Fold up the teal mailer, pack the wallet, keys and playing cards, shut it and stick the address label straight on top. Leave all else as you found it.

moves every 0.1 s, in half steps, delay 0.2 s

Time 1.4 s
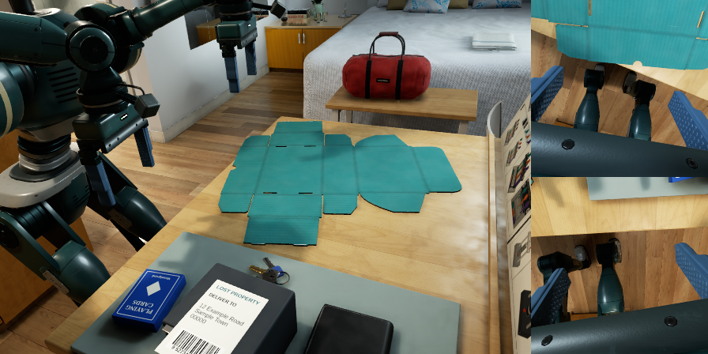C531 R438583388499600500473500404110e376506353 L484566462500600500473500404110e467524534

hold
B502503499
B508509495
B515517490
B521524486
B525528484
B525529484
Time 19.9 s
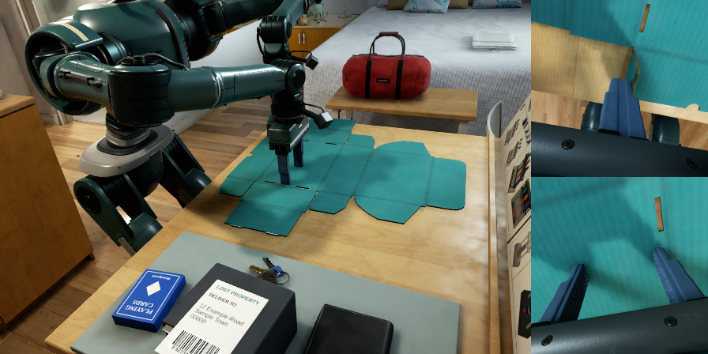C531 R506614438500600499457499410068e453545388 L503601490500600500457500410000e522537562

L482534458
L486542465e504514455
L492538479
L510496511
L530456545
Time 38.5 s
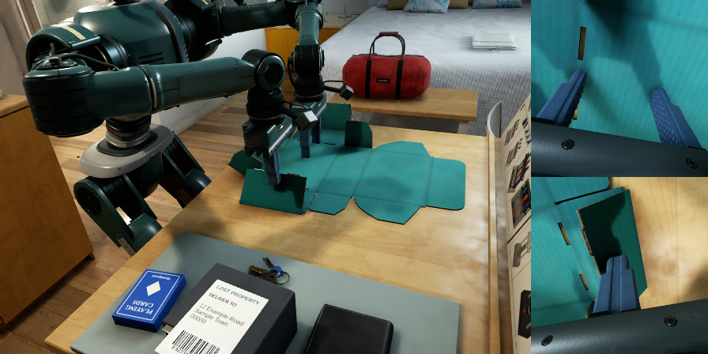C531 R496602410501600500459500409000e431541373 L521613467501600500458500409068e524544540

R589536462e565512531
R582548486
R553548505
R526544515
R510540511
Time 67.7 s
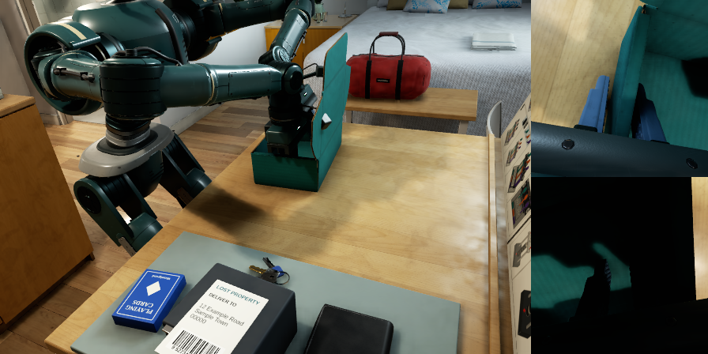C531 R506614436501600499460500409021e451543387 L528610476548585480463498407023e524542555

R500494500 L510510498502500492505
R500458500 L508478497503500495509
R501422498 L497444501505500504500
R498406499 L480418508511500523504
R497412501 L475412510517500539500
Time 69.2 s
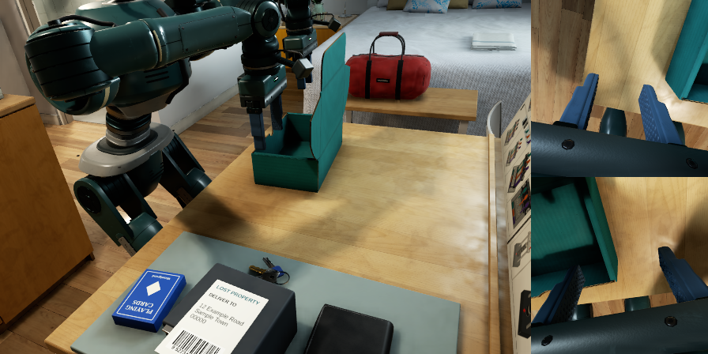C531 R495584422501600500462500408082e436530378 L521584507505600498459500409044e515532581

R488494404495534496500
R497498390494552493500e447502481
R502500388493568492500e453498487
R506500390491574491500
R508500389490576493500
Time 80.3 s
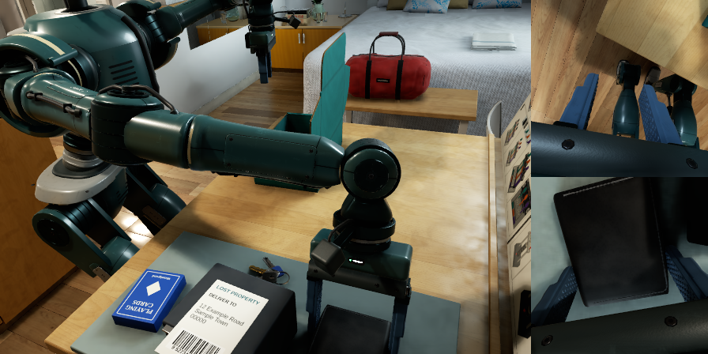C531 R518611329488595472409500541087e453549366 L495583518500600500481500402044e468534587

R500500500500500500490
R500500500500500500490
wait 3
R500482500
R499460502
R496430509500496500500
R491408518499492502500
R483404536499484502500
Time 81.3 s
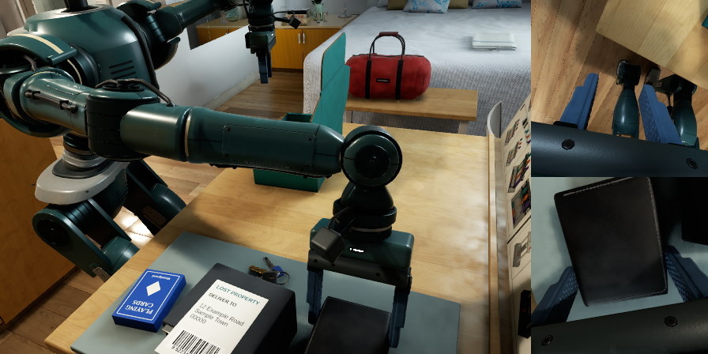C531 R518605330488595472408500540087e453547365 L496583518500600500481500402044e468534587

R475418552500476500500
R466446572500468500500
R461474588500462500500
R456492597500458500500
R456498598501456503500
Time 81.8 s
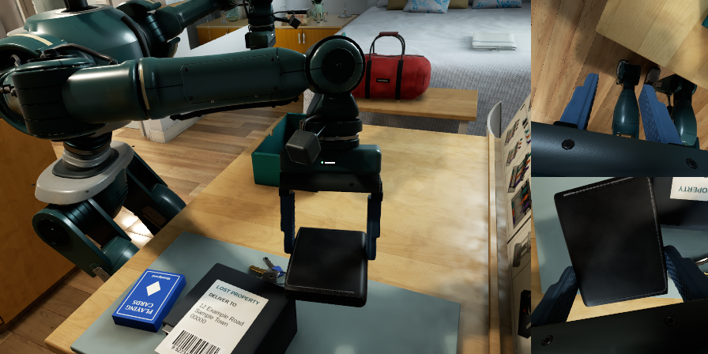C531 R511585343494595469402501519087e441535357 L495583518500600500481500402044e468534587

R457502599501456503500e469490485
R457504599502456501500
R457502599502456501500
R457502599501456503500
R460502603501454503500
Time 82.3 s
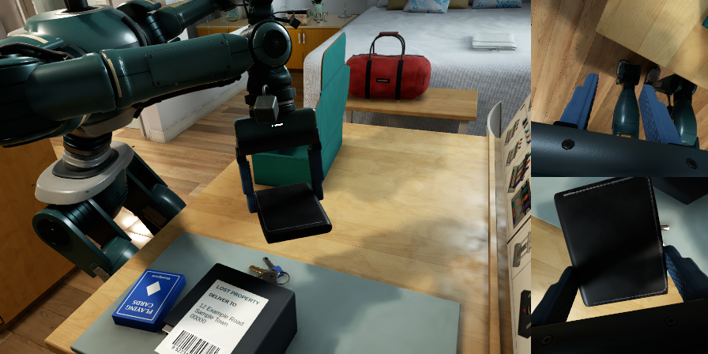C531 R500585370507595469402501479087e430532351 L495583518500600500481500402044e468534587

R465502605500454500500
R478502607500456500500
R491502608502456501500e542482529
R500502611502454501500
R506500609500454500500
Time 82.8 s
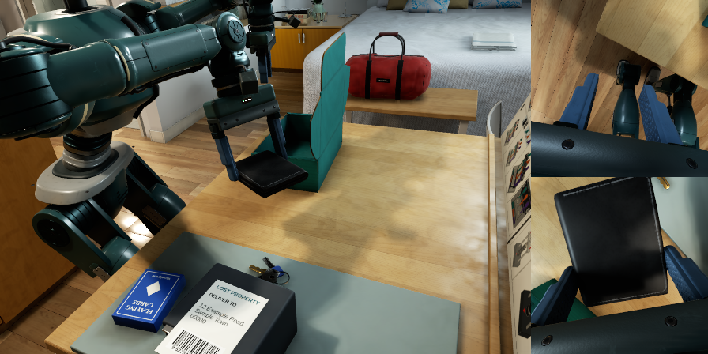C531 R491585394518595474417500444087e432531352 L495583518500600500481500402044e468534587

R516502607500456500500
R528500604502456501500
R536500601502462501500
R541502599500470500500e559490572
R544504598500480500500
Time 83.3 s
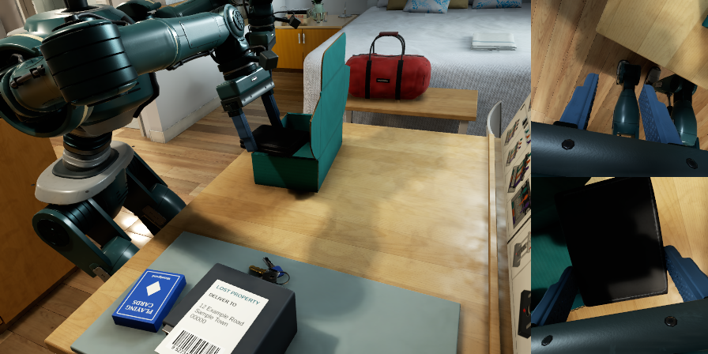C531 R495585424526595483447500415087e448528365 L495583518500600500481500402044e468534587

R544506598501488498500
R544510598
R543518591
R533546571
R521572545
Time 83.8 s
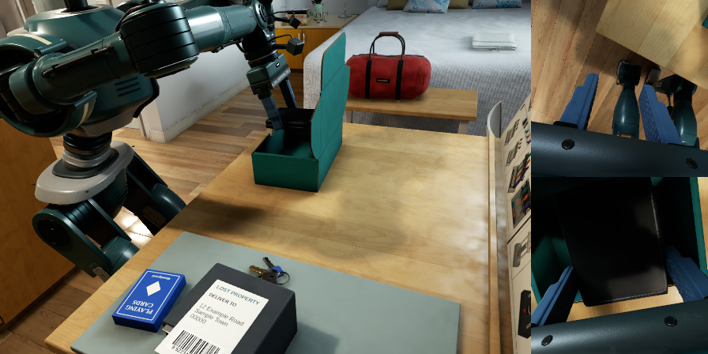C531 R506587450528595488463499407087e463527387 L495583518500600500481500402044e468534587

R510572520
R505562504
R501556498
R501552498
R500538500
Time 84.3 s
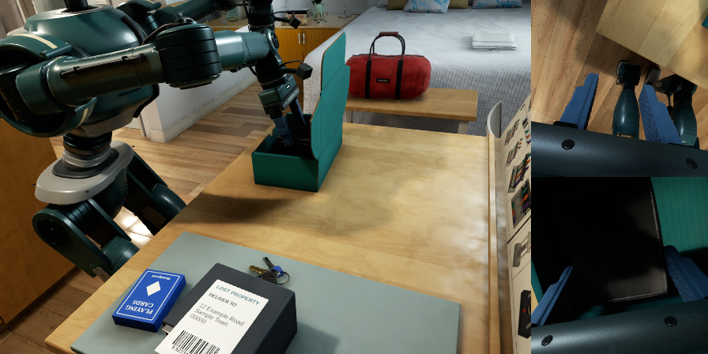C531 R511604462529595488463500407087e470536399 L495583518500600500481500402044e468534587

R500522500
R500516500
R501514498
R499508497
R498502499
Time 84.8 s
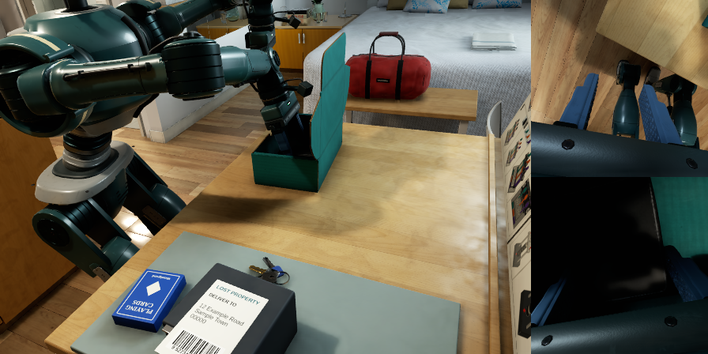C531 R511612462529595488463500407087e470541400 L495583518500600500481500402044e468534587

hold
hold
R500502500500500500510
hold
hold
hold
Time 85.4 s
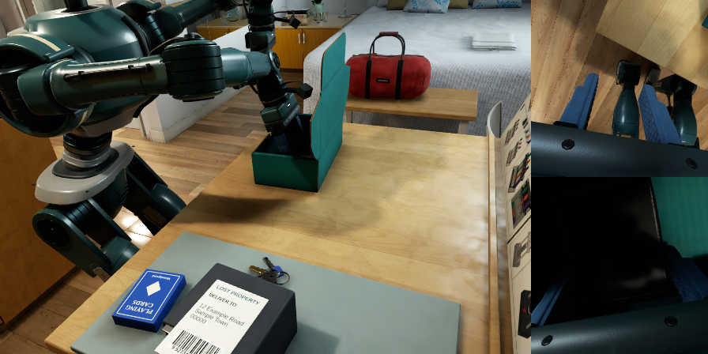C531 R511613461529595488463500407089e470541400 L495583518500600500481500402044e468534587

hold
hold
R500484500
R500456500
R499424497500500500496
R498402495
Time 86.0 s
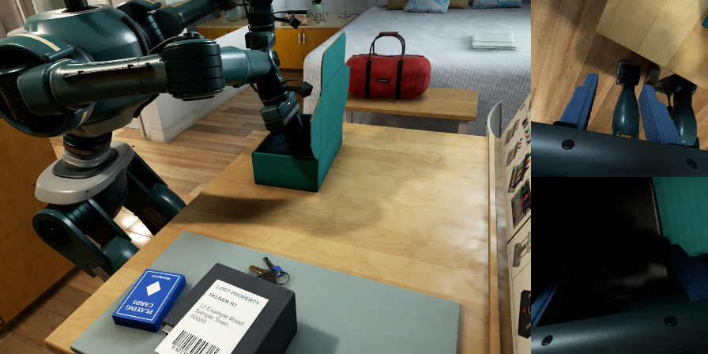C531 R511611461529595488463500407097e470541399 L496583518500600500481500402044e468534587

R492402480500500500482
R483424461
R477452447499500502473
R473474441
R471488435500500500470
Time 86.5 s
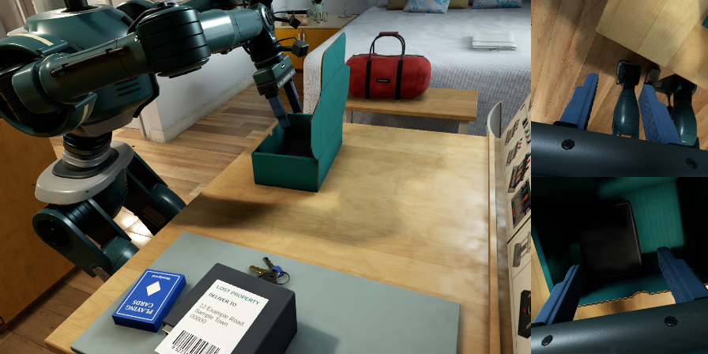C531 R509588455529595488463500407072e466529393 L495583518500600500481500402044e468534587

R469494430e461490433
R466496422499502502473
R462498416500504504500
R460500406502506505487
R460498397504508506500
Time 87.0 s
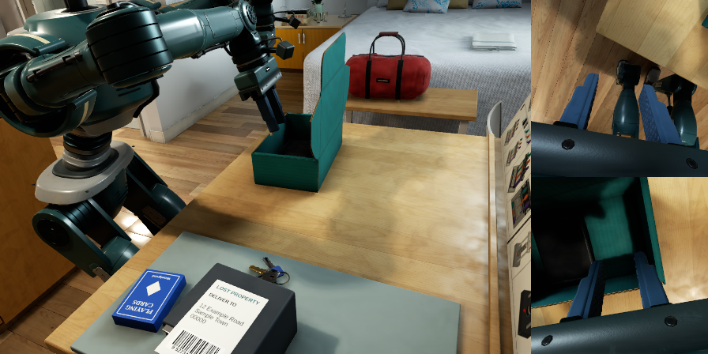C531 R500585436528595488462500408027e457527376 L495583518500600500481500402044e468534587

R466498391503508508500
R476500387502508510500
R489502384502510510500e422516445
R496500383503510508500
R500498383505510509500
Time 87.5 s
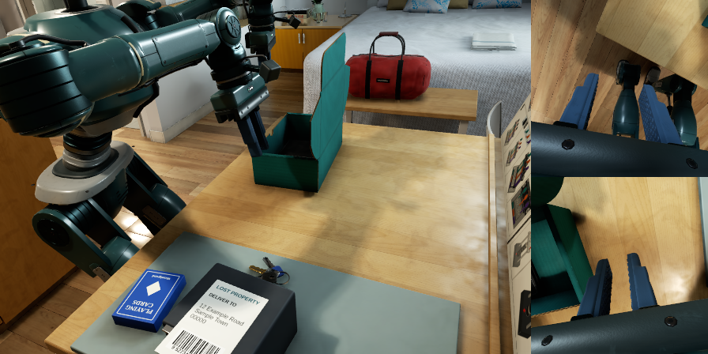C531 R492585411522597490456500410018e437531354 L495583518500600500481500402044e468534587

R502500384505510509500
R504504385505510509500
R503508386505510509500
R502528397503508508500e474514490
R502562417500506504500e477516492
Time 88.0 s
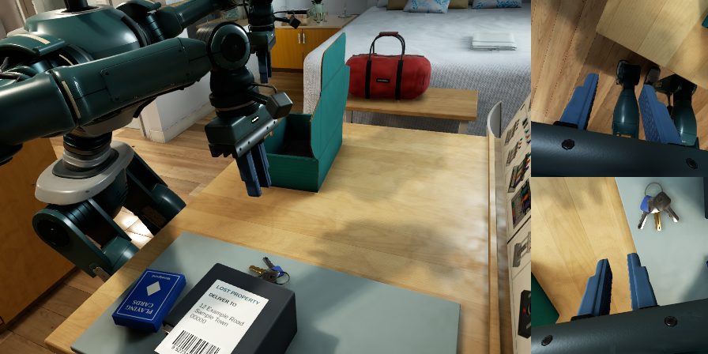C531 R491585379513599493448501414018e419537345 L495583518500600500481500402044e468534587

R502566445499504502500
R500536476
hold
hold
hold
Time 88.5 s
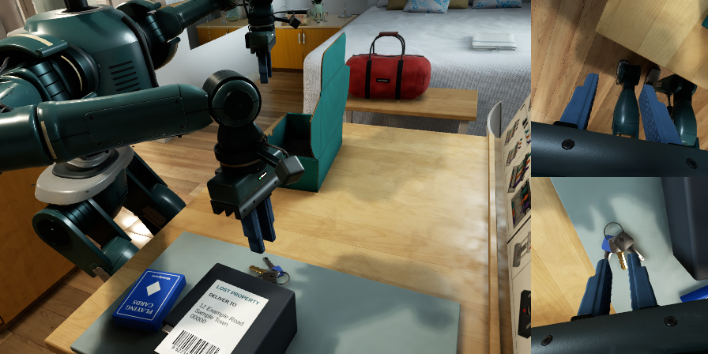C531 R492597360508599495444500417018e414541343 L496583517500600500481500402044e468534587

hold
R487520509500496500500
R473540520500492500500
R466548524500492500500
R468546520500494500500
R481540513500496500500
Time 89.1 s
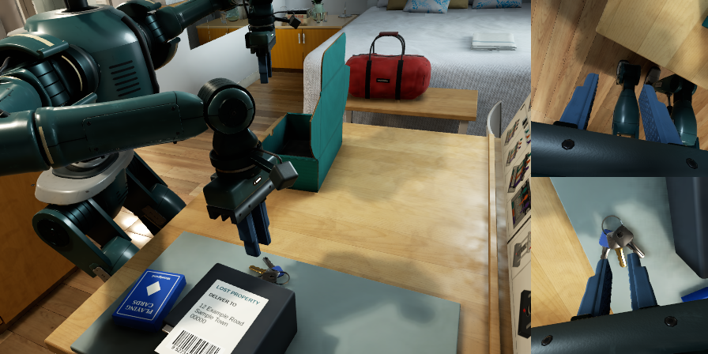C531 R489601362509599494447500415018e412542342 L495583518500600500481500402044e468534587

R494532504
R502526501
R503524499
R503514499
R500506500
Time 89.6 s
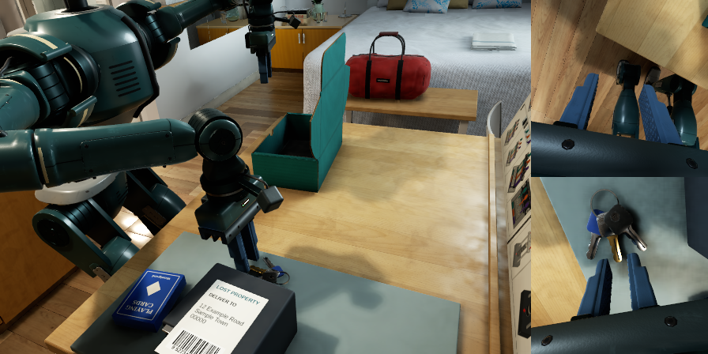C531 R484611365509599495449500414018e410545342 L495583518500600500481500402044e468534587

hold
hold
R500504500500500500482
hold
hold
R500504500502500501500
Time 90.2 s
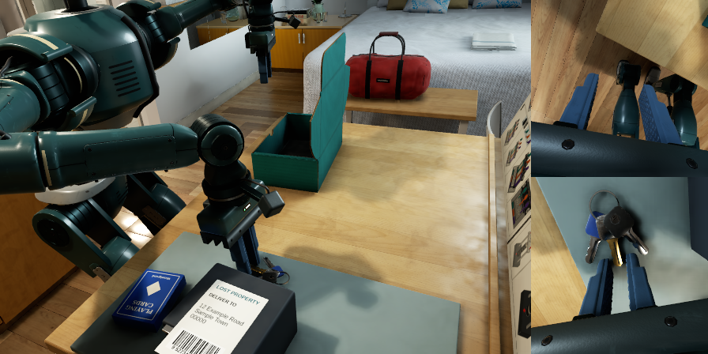C531 R485612365509599494449499414011e410546342 L495583518500600500481500402044e468534587

R500504500
hold
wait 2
R500488500
R499466502
R501432507
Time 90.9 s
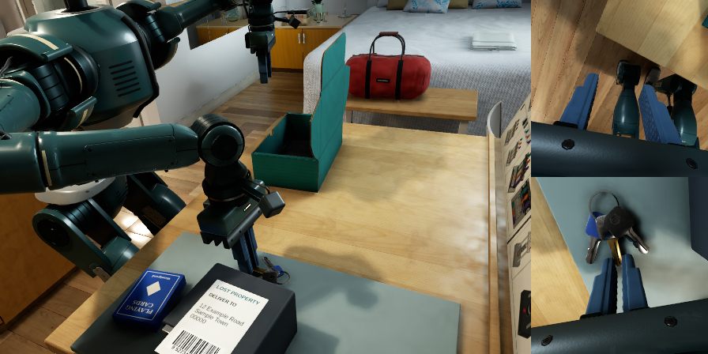C531 R485612365509599495449500414007e410546342 L495583518500600500481500402044e468534587

R503408517500498500500
R504402533500496500500e517470506
R505412549500496500500e524462509
R508440572500494500500e538468514
R510470591499492502500
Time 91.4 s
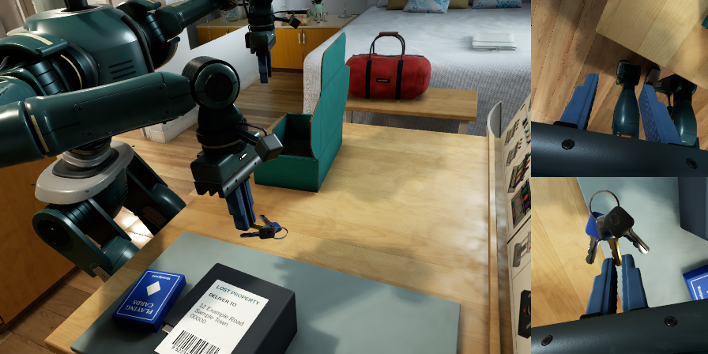C531 R485591370509599495451500413007e411541342 L496583517500600500481500402044e468534587

R512488601500492500500
R513498604500492500500
R512500605502490501500
R512500605502490501500e568478539
R515500604501492498500e569476546
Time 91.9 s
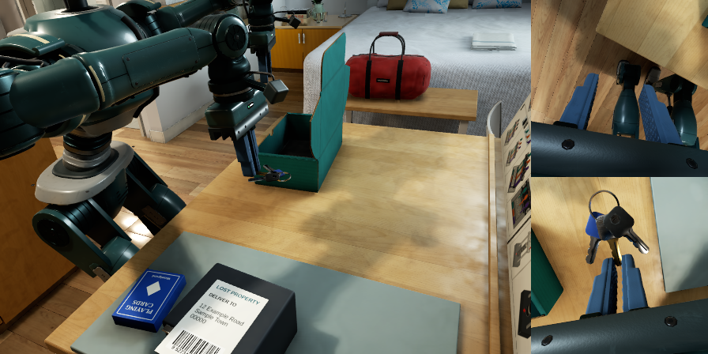C531 R488585396509599495457499410007e425535348 L495583518500600500481500402044e468534587

R518502602501494498500e569482550
R528506600e575488562
R536508597
R541512595
R539522590
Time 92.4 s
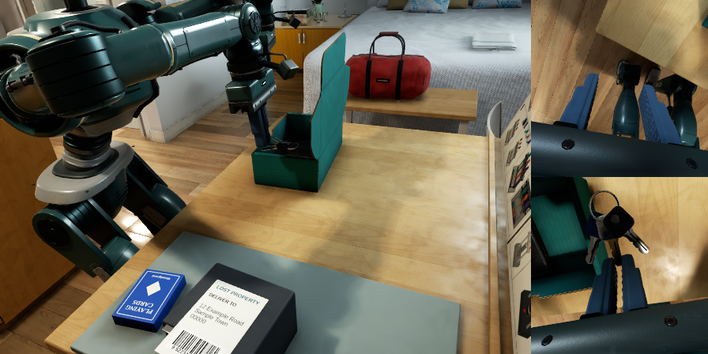C531 R493586421510599496462500407007e445530361 L495583518500600500481500402044e468534587

R531548566
R519574540
R508574515
R503562504
R500556500e505522503
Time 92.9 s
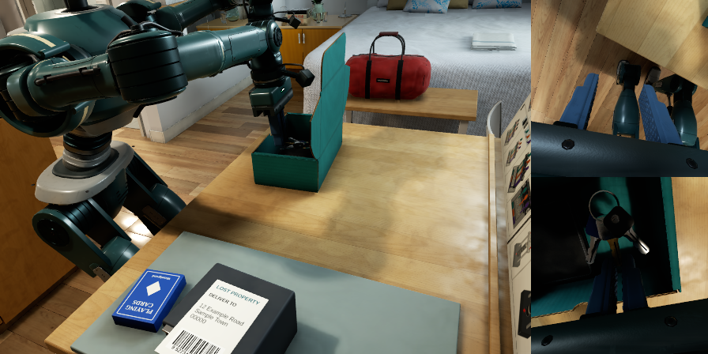C531 R502598441510599496462500407007e460534378 L496583518500600500481500402044e468534587

R498552499e504516502
R501538498
R501524498
R500516500
R500514500
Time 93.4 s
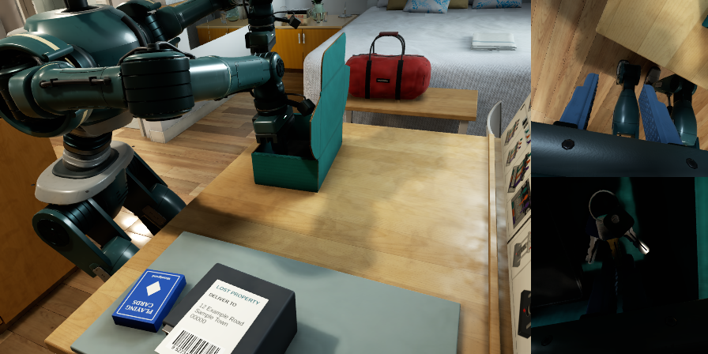C531 R502611441510599496462500407007e462540379 L495583518500600500481500402044e468534587

R500508500
hold
R500500500
hold
R500500500500500500510
hold
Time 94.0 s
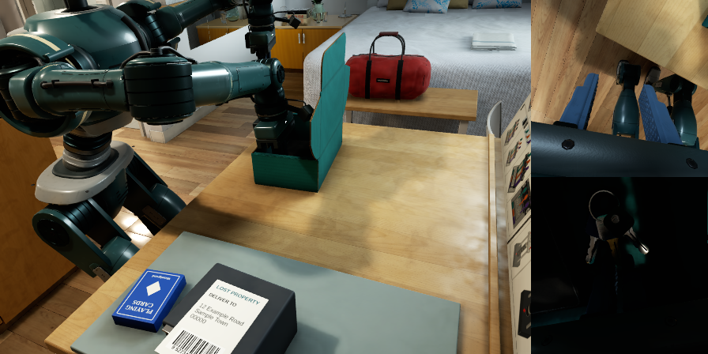C531 R502614441510599496462500407007e462541379 L495583518500600500481500402044e468534587

hold
hold
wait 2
R500496500
R500472500
R498442499500500500503
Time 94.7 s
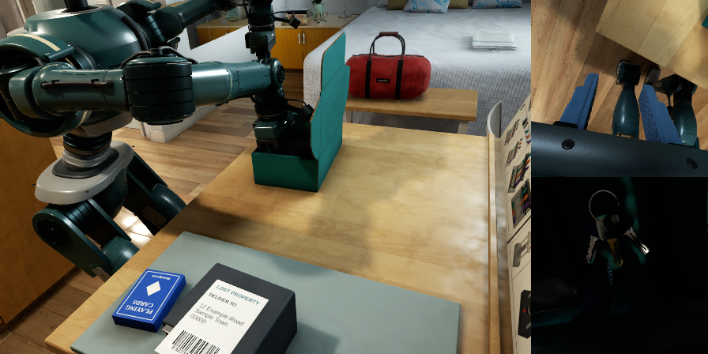C531 R502614441510599496462500407017e462541379 L495583518500600500481500402044e468534587

R497414496
R494400493500500500516
R485412480
R477436465499500502525
R471460458
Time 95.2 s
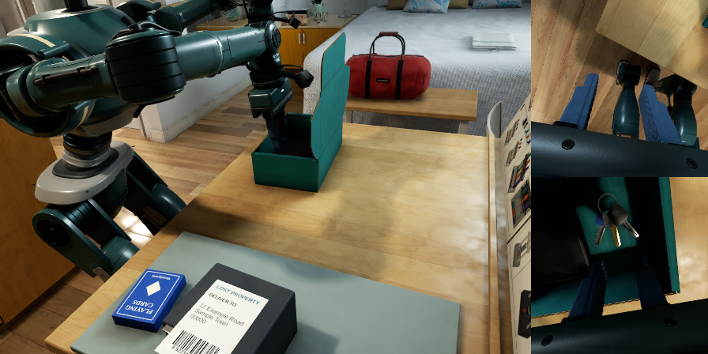C531 R501594440510599496462500407034e460533377 L495583518500600500481500402044e468534587

R470478455500500500528
R469490454
R469496452500500500529
R467498449e454498456
R461498442499500502525
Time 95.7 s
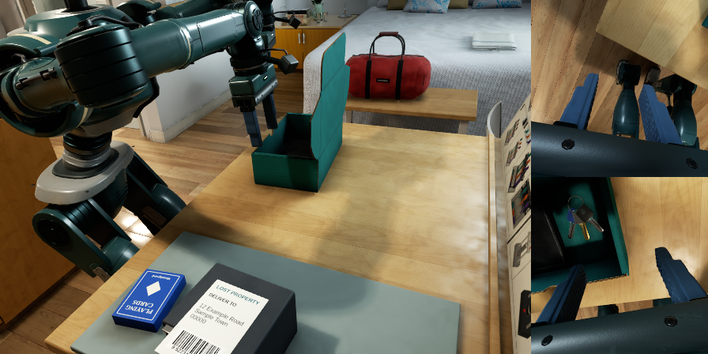C531 R493586428510599496462500407076e450529367 L495583518500600500481500402044e468534587

R455498432
R449498425500502500511
R445498416500504500500
R441500410
R438502406499504502500
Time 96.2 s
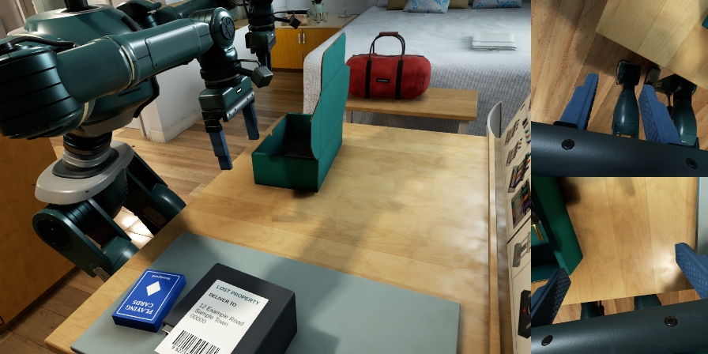C531 R481585410510599496462500408110e434531353 L496583518500600500481500402044e468534587

R437500408
R437500408497504501500
R438500406498504499500
R436500406500504500500
R436500406499504502500
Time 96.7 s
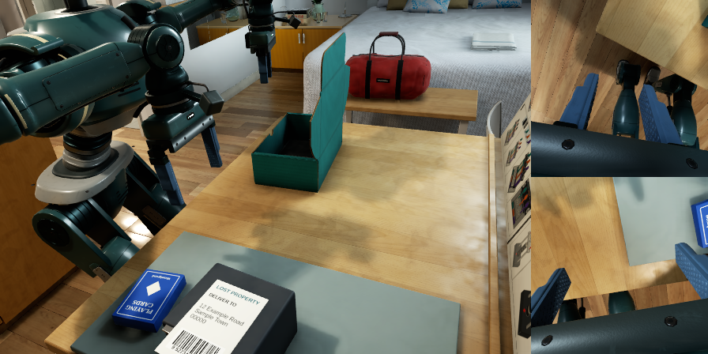C531 R464585385510599496459500409110e404540341 L495583518500600500481500402044e468534587

R438502406497504501500
R438506406497504501500e407544522
R439516409499504502500e419546526
R443530411
R446548417499502502500
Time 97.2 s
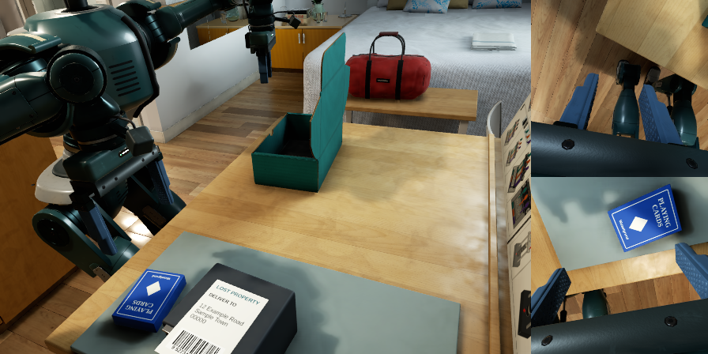C531 R447586360510599496456500410110e374552343 L495583518500600500481500402044e468534587

R452556429
R471538458
R492512485
R501502498
hold
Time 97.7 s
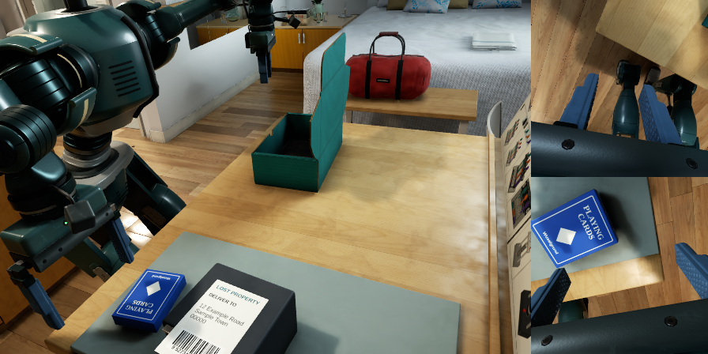C531 R436597344509599496455501411110e358559351 L495583517500600500481500402044e468534587

R504500502
R524502516500492500500
R543508531500482500500
R551512537500478500500
R550516535500480500500
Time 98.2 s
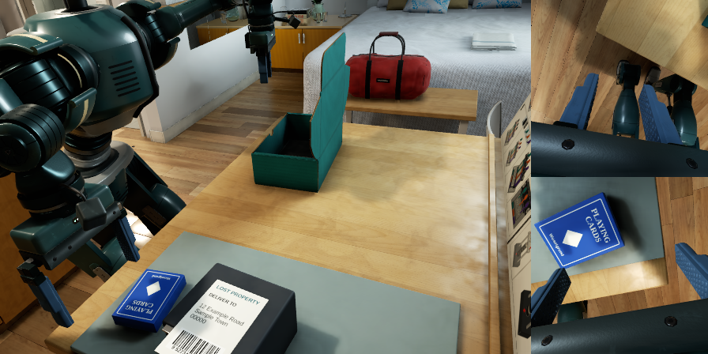C531 R439597345509599496458500409110e359559350 L495583518500600500481500402044e468534587

R539532525500486500500
R527546513500492500500e520498492
R514544504
R506534501
R503530499
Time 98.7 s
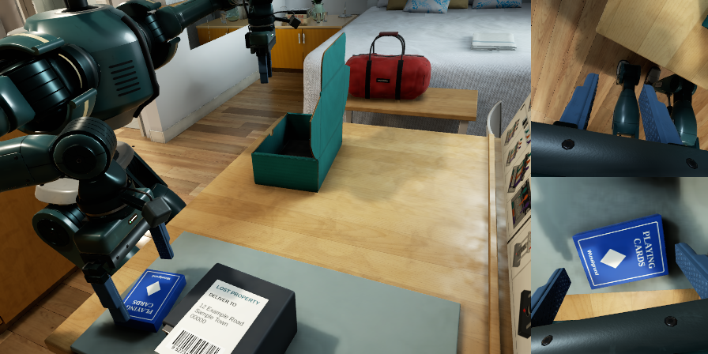C531 R449606352509600497471500404110e369555345 L496583518500600500481500402044e468534587

R503528499
R501516498
R500506500
hold
R500502500500498500460
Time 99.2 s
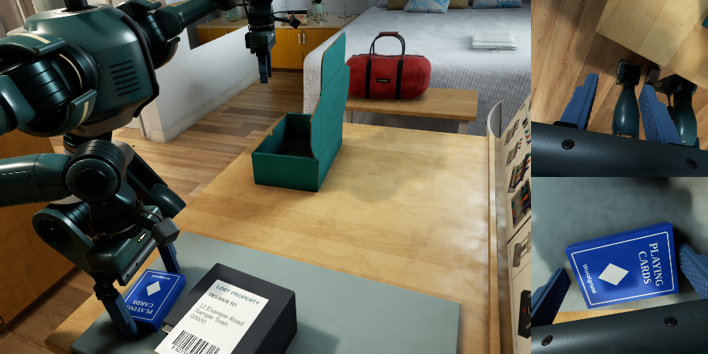C531 R450612352510600497471500404110e370554345 L495583518500600500481500402044e468534587

R500502500500498500460
R500502500500500500460
R500502500500500500460
R500502500500500500460
R500502500500500500490
